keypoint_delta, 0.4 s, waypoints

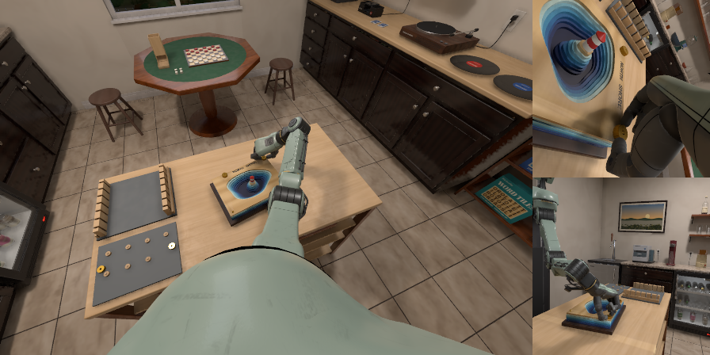R -14 733 660, -10 93 35, -99 -5 -17, 10, tips 22 35 129, 24 75 131, 8 52 89, -13 48 79. Base. Camera 796, 0 80 59, 100 0 0

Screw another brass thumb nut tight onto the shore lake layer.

R498501499494498501513499506t502512495i502489494m500500495r500500496 B500500500
